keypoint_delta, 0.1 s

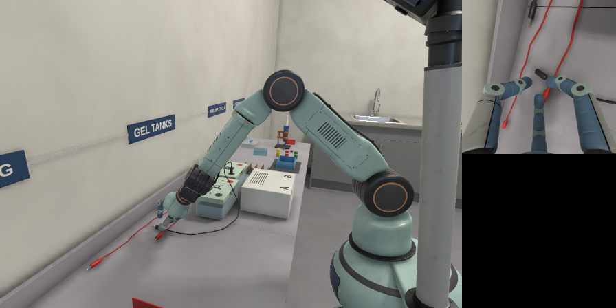R -221 489 799, -54 77 35, 64 64 -42, 28, tips 0 -22 146, 19 11 147, -19 11 146. Base. Camera 542, 1 29 96, 100 -3 0

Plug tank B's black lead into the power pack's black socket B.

R496508505501503497496497502t500500500i500500500m500500500 B500500500
